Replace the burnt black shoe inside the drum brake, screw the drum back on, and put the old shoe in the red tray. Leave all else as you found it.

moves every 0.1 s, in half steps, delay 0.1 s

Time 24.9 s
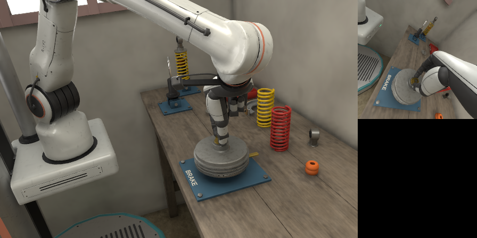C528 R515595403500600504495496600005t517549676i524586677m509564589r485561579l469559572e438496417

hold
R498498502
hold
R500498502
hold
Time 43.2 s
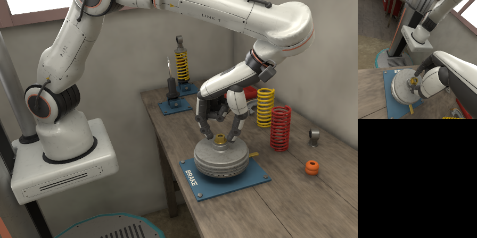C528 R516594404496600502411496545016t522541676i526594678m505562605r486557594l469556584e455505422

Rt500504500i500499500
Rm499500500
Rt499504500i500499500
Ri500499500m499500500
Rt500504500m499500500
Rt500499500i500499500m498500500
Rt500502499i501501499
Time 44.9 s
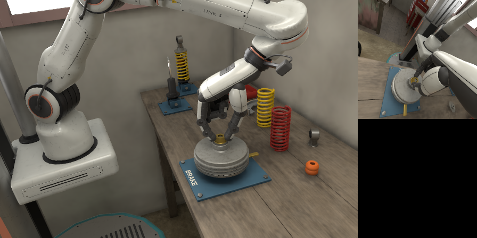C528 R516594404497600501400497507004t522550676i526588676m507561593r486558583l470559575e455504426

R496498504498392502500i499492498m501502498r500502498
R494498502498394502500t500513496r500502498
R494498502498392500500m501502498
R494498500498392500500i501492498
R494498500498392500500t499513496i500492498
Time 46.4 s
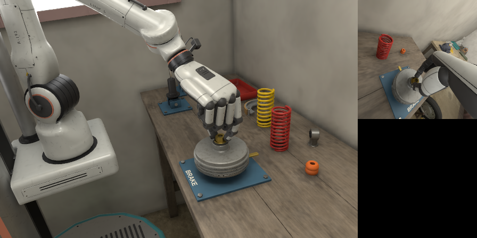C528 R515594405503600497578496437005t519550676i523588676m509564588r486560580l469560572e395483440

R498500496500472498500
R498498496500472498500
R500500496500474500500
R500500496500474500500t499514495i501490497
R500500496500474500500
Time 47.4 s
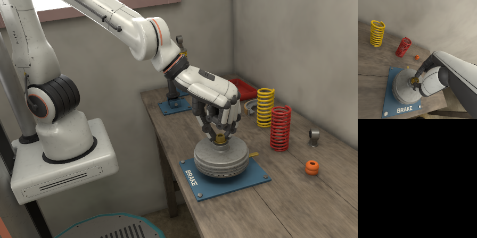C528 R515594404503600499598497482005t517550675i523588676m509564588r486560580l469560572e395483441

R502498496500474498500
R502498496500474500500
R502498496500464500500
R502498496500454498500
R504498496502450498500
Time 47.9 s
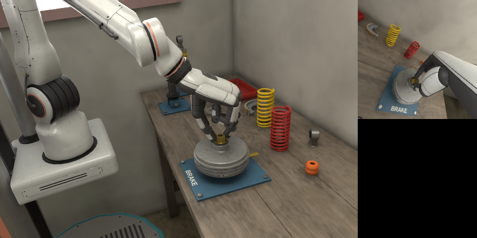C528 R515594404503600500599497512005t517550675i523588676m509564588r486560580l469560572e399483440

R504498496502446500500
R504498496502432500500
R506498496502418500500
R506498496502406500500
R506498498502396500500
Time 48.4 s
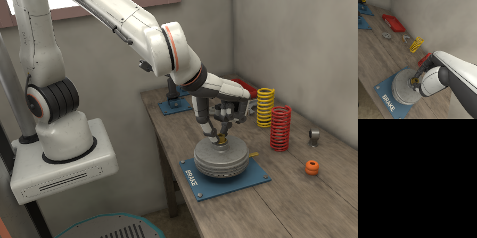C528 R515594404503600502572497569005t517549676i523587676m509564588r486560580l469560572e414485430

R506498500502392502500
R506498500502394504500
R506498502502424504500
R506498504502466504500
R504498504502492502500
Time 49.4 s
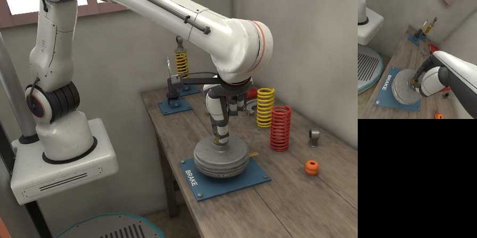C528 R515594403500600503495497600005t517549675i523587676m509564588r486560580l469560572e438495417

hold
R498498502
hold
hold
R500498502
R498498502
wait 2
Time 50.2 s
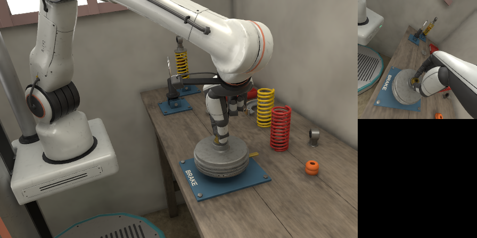C528 R514594403500600503495497600005t516550675i523587676m509564588r486560580l469560572e438495417

hold
R502498504t501511497i501493498l499500500
R506498506502500500500t500504499i500498499r501500500
R506498506502502500500t500499500i500501500
Ri500502500
Rt499499499i500502500
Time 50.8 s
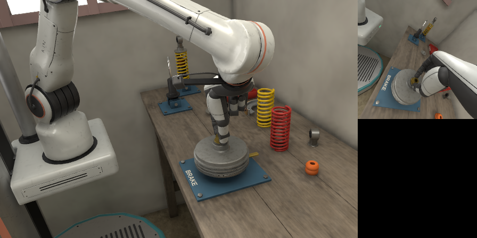C528 R515594403500600504496496600007t516548676i523587676m509564588r487560580l468560572e438496417

R498498502500508500500t500499499i500503500r499500500l501500500
R498498502500546500500t500498499
R496498500498584500500t500499500i500500501
R494496500498604498500i500498500
R496496502498608496500i500497500
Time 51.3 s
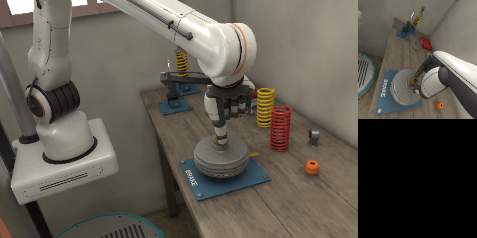C528 R516595404500600504528497596012t516544675i523591676m509564588r486560580l468560572e431492419

R496496502498602496500t500501500
R496496502498594496500
R496496500498580496500
R496498500498562496500
R498498500496552498500
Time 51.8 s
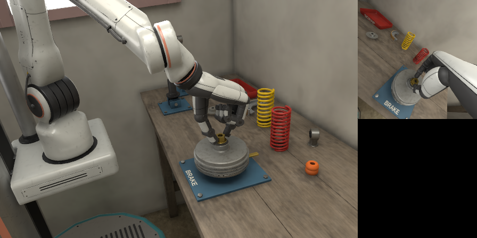C528 R515594404503600503593497537010t515544675i523588676m509564588r486560580l468560572e408484434

R498498502496550500500t501499500m500499502r500500501l501499501
R498498502496546498500
R498498500498534498500m500500501
R498498500498528500500
R500498500498524500500
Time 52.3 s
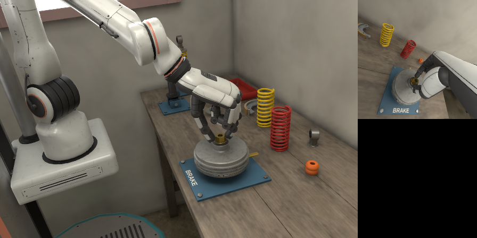C528 R515594404504600501600496494011t516544675i523589677m509563590r486560581l469559573e398483441

R500500500498524500500
R498500502498524500500
R498498502498526500500
R500498500498526500500
R500500500500526500500
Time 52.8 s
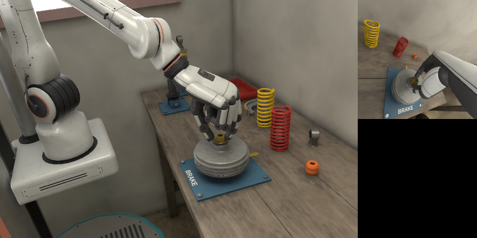C528 R515594404504600499595496471011t516543675i523589677m509563590r486560581l469559573e394483442

R500500500500526500500
R500500500500528500500
R500500500498528500500
R500498500498528500500
R500498500500528500500
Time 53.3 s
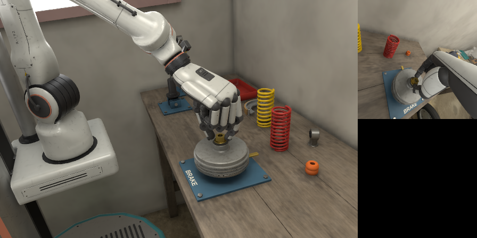C528 R515594404504600498585496447011t516543675i523589677m509563590r486560581l469559573e394483441

R500500500500528502500
R500500500498530502500
R500498500498546500500
R500500500500570500500
R500500500500584502500
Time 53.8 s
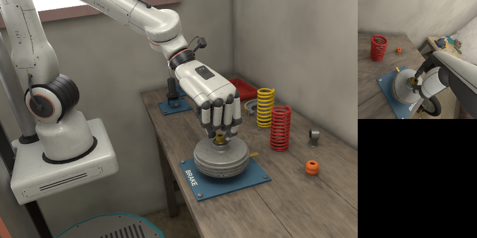C528 R515594404503600497563496423012t516543675i523589677m509563590r486560581l469559573e398483440

R502500502498590502500
R502500502498596502500t500499500i499500500m500500502r500499502l500500502
R502502502500600504500t503495501i499503501m500499507l500500504
R500502500502606504500t504495501i499505501m500499505r500498509l501499504
R500504500502606502500i499504501m500499510l502496505
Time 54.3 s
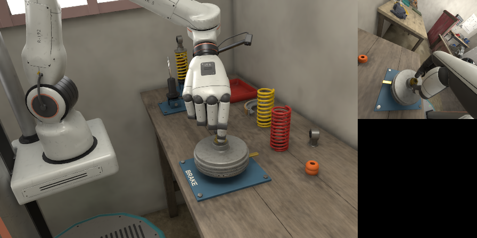C528 R515593404501600495482496402013t517542676i523590677m509563593r486559582l469558575e423486440

R500504500502604502500t502498500i499503500r499499504l501497505
R500502500502604502500t501499500i499501500m500500507r499500503l501498504
R500502500504606502500r500500503
R500502500504606502500m500501503r500500503l500500502
R500502498504606500500r500500502l500500502
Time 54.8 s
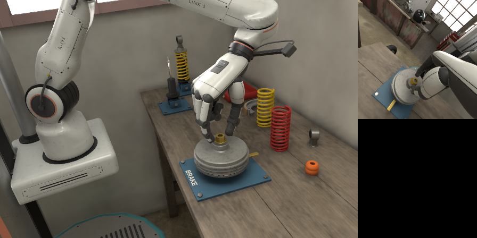C528 R515594404497600497407496463019t521538676i521595678m509561603r486557591l470555582e449499434

R498502498504606498500l500501502
R498500498504594498500
R498498498504556498500
R498498500504518498500
R498498502
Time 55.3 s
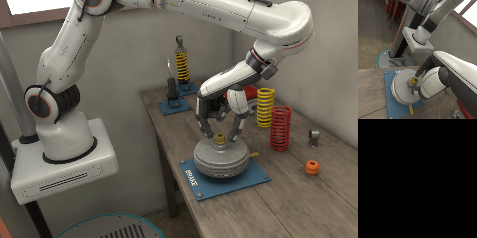C528 R515594404496600500411496545020t521538676i521595678m509562605r486558593l470555585e455505423

hold
Rt501502500i500498500
Rt501504500i500496500
hold
Rt500503500i500496500
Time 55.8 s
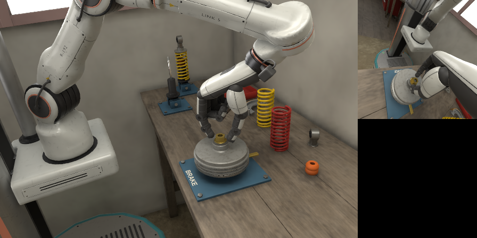C528 R516594404496600502411496546016t521541676i522593678m509562605r486558593l470556585e455505422

Rt500503500i500496500
Rt500503500i500496500
Rt500503500i500496500
Rt499503500i500496500
Rt500503500i499500500
Rt500503500i500501500
Ri501495498
Rt501508498i502488497m500499496r500500497l501501497
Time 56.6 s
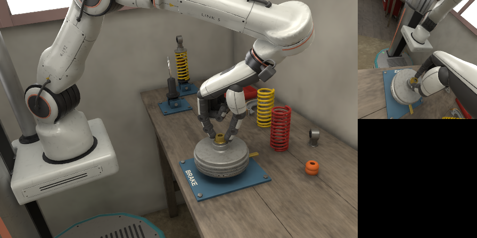C528 R516594404497600502411496546008t521546677i522588678m509562605r486558593l470556585e455505422

Rt501514496i502483495r500500496l501501496
Rt501514495i502484495m500500495r500500496
R498498500500490500500t501515495i502484495m500500495r500500496l501501496
R498498500500452500500i503484495r500500496
R498498500500412500500m500500496r500501496l500501497
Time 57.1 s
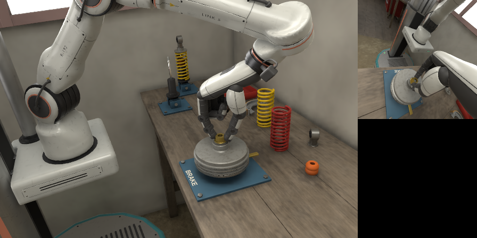C528 R515594404496600502408496538005t521548676i522585678m509562599r486558588l470557579e455505423

R498498502498396500500m500500496r500501496l500501497
R500498502498394500500
R500498500498396500500t501514496m500500496r500501496l500501497
R498498500498392500500
R498498500498394500500m500501496r499501497l500501497
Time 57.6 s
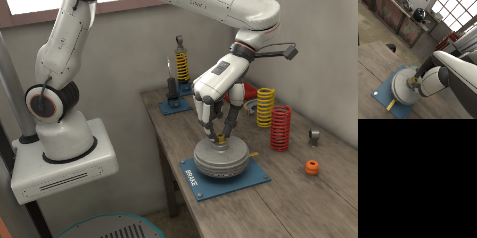C528 R515594404497600499416496446005t521548676i523585678m509562593r486559582l469559574e448498435

R498498500498394498500
R498498500500396498500i502484495m500501498r499502499
R498498500500396498500
R498498500500398498500
R498498502500406498500
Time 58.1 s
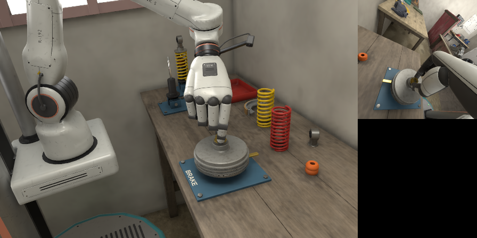C528 R515594404499600497501497400006t521548676i522585678m510564589r485561580l469560572e421486440

R498498502500410498500
R498498502500416496500
R498498500502428496500
R498498500502450496500
R498498500502466498500
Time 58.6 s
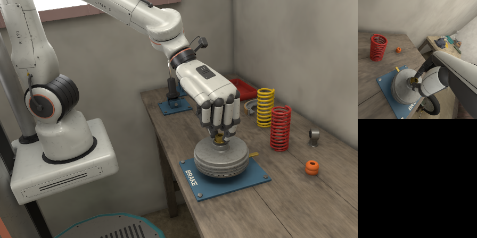C528 R515594404502600497571496430006t521548676i522586678m510564589r485561580l469560572e398483440

R500500502502474498500
R500500502502474498500
R498498502502474500500
R498500500502474500500
R500500500502474500500
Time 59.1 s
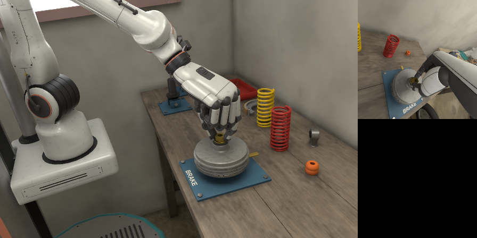C528 R515594404503600497588496452005t521548676i522586678m510564589r485561580l469560572e393483441

R498500502502476500500
R498500500502476500500
R500500500502476500500
R500500502502476500500
R498500502502476500500
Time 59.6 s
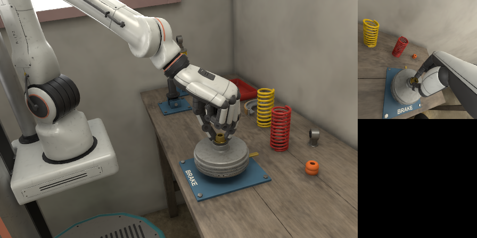C528 R515594404504600498597496474006t521548676i522586678m510564589r485561580l469560572e394483442

R500500502502474500500
R500500502502474500500
R500498502502474500500
R500500502502470500500t503514496r500501499
R498500500502460500500
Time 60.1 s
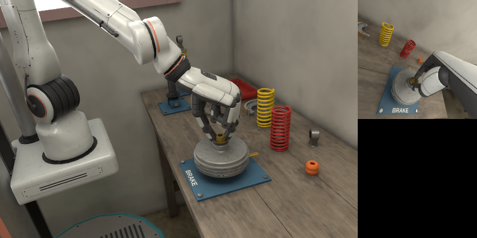C528 R515594404504600499600496499006t521548676i522586678m510564589r485561580l469560572e397483441

R500498502502452500500
R500498502502448500500
R500498502502444500500
R500498502500428500500
R500498500500414500500
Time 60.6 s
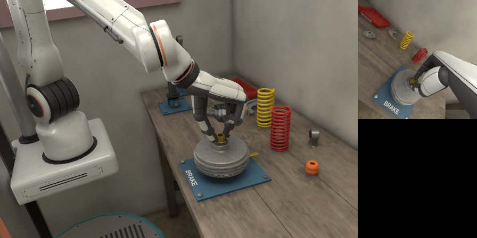C528 R515594404504600501588496547006t521547676i522585678m510564589r486561579l469560572e407484434

R500500500502404502500
R500500500502396504500
R500498500502394504500
R500498500502398504500
R500500500502436504500
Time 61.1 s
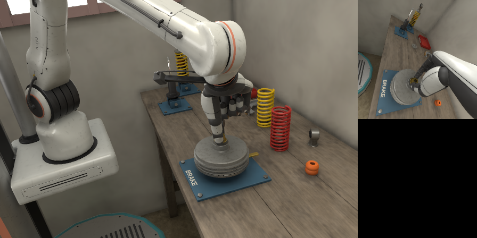C528 R515594404503600503514496599006t523547676i522585678m510564589r486561579l469560572e431491420

hold
hold
hold
Rt499516495
hold
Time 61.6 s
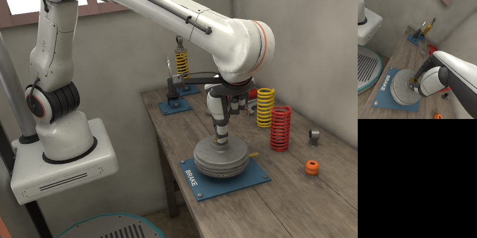C528 R516594404500600504496496600006t524547676i522584678m510564589r486561579l469560572e438496417

hold
R496500502498498500500
hold
R498500502500500500500
hold
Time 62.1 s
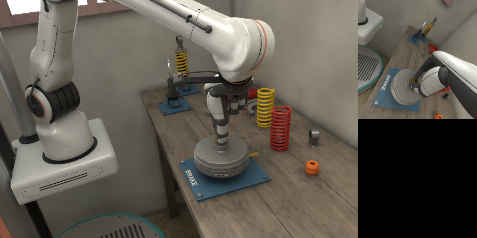C528 R515594404500600503495497600006t522547676i522585678m510564589r486561579l469560572e438496417

Rt500512496i502488496
Rt500505499i501495499
Rt500499500i500501500
Rt500499500i500501500
R498500500500502500500t500499500i500502500
Rt500498500i499502500
R498498500500506500500t500495500i499506500m500499502r500499501l500499501
R498498502500542500500t499493500i499507500m500497505r500498506l501498505
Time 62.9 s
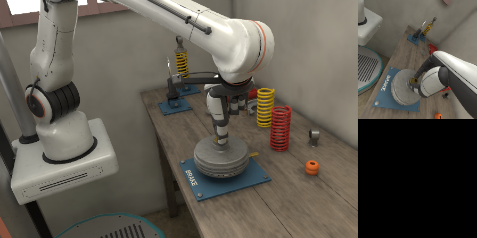C528 R515594404500600504496496600010t522544676i522587678m510564589r486561579l469560572e438496417

R496498502500582500500i500506500m499499510r500498505l500498504
R494496500498602498500t500498500i500503500m499500509r500498508l501498507
R496496500498606496500m500500505r500500505
R496496502498602496500m500500503r500501505l501500504
R496496502498596496500m500500503r500500503l501500502
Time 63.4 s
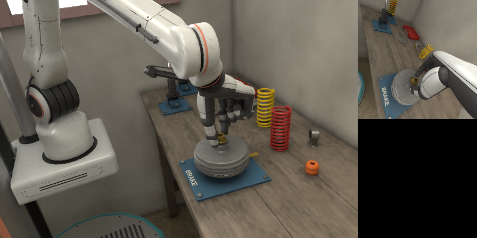C528 R515594404501600503562497578020t522538676i522596678m509561600r486558588l469556580e421487425

R496496502498582496500m500500503r500500503l500500502
R498496502498564496500m500500503r500499502l500500502
R498498500496554498500m500501503r500499502l500500502
R498498502496550500500
R498498502498546498500r500499501l501499501
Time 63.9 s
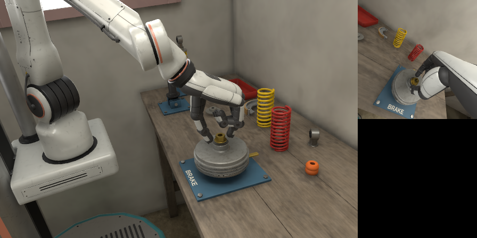C528 R515594404503600502598497518019t522538676i522595678m509561604r486558593l469556583e403483438

R500498502498536498500
R500498500498528500500
R500498500498526500500
R498498500498524500500
R500500502498524500500
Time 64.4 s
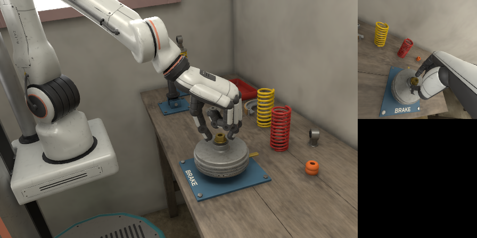C528 R515594404504600500599496484020t522538676i522595678m509562605r486557594l470555584e396483441

R500498502498526500500
R500498502498526500500
R500498500500524500500
R500500500500526500500
R500500500498528500500
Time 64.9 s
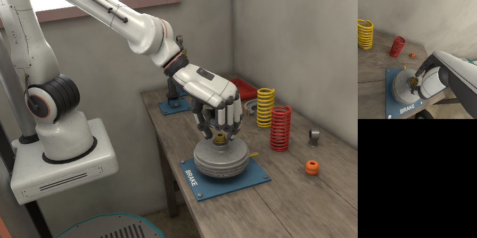C528 R515594404504600499592496462020t522538676i522595678m509562605r486557594l470555584e393483442

R500500500498528500500
R500500500500528500500
R500500500500528500500
R500500500498528500500
R500498500498530502500
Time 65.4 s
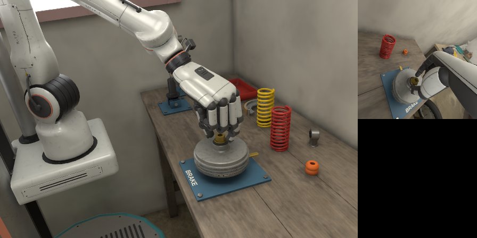C528 R515594404504600498579496439020t522538676i522595678m509562605r486557594l470555584e394483441

R500498500500544502500
R502500500500568500500
R502500500498584500500
R502500502498592502500
R502500502500594502500
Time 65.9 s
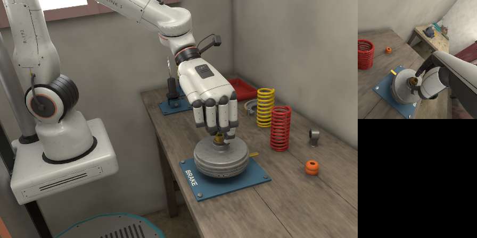C528 R515594404503600496537496407020t522538676i522595678m509562605r486557594l470555584e405483440

R502502502500600504500
R500502500502602504500
R500504502502606502500
R500504500502606502500
R500504500502604504500
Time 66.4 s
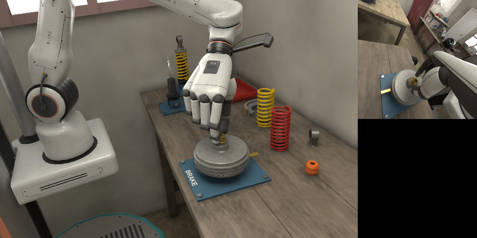C528 R515593404500600496446496416020t522538676i522595678m509562605r486557594l470555584e434490439

R498502500504606502500
R498502500504606500500
R498502500504608500500
R500502500504604500500
R500500498504598500500
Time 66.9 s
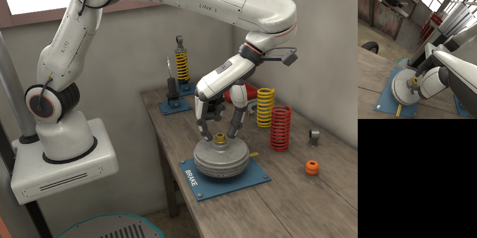C528 R515594404496600498400496500020t522538676i522595678m509562605r486557594l470555584e453503429

R498498498504560498500
R498498500504522498500
hold
hold
Rt500502500i500497500
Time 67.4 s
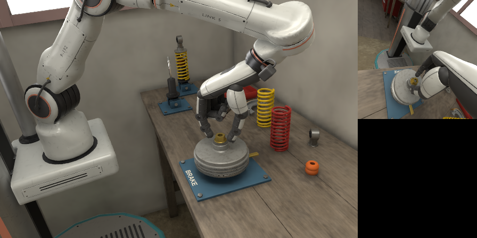C528 R515594404496600501411496546020t522538676i522595678m509562605r486557594l470555584e455505422

Rt500504500i500495500
Rt500504500i500495500
Rt499504500i500494500
Rt499503500i500494500
Rt500503500i501494500
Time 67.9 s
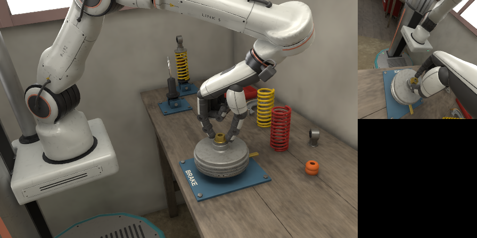C528 R515594404496600502411496546011t521543676i522589678m509562605r486557594l470555584e455505422

Rt500504500i500497500
Rt500504500i500499499
Rt500501500
Rt500504499i501491498m500500499r500500499l500500499
Rt501510497i502485496m500499495r500500496l501501497
Rt501515495i503481494r500500496l501501496
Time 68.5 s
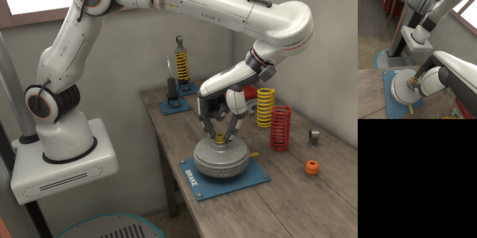C528 R515594404496600502411496546006t521546677i522586678m509562605r486557593l470555584e455505422

R498498500500492498500m500500495r500500496l501501496
R498498500500456498500m500500495r500500496l501501496
R498498500500416500500r500500496
R500498502498398500500i503483495m500500496r500501496l500501497
R500498502498392500500m500500496r500501496l500501497
